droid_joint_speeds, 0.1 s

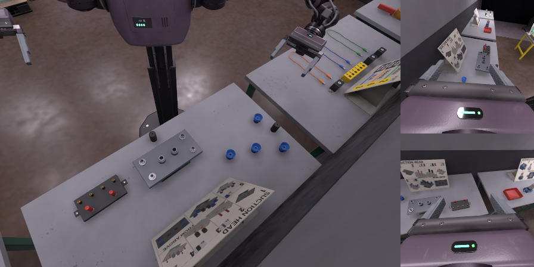R joints 97 126 -56 141 -56 18 -81, 390 -370 535, 84 18 -51, 31 -93 18, 110. L joints 87 129 -83 111 -41 60 -123, 353 451 451, 63 -69 -35, -75 -67 -1, 110. Torso joints 890. Base. Camera 843 54 923, -47 12 -88, 13 99 6

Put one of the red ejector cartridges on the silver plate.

[-0.10, -0.05, -0.24, -0.06, 0.14, -0.17, -0.11, 0.00, 0.00, -0.01, 0.00, -0.01, 0.00, -0.01, 0.00, 0.00, 0.000, 0.000, 0.000, 0.00]
